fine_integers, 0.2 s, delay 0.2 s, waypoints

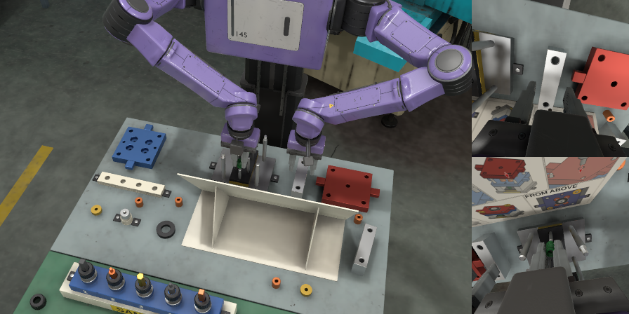R 372 1 939, 0 0 -100, 0 -100 0, 14. L 319 171 903, 0 0 -100, -1 100 0, 48. Base. Camera 1202 211 1975, -62 -17 -77, -26 97 0
37236,108,93886,31399,-5,-18,1439,31942,17051,90340,94,-31402,-6,4811,0,0,0

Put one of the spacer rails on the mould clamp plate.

37171,114,92600,31393,129,-43,0,32109,17010,87374,295,-31425,-1,4811,-15,0,-15
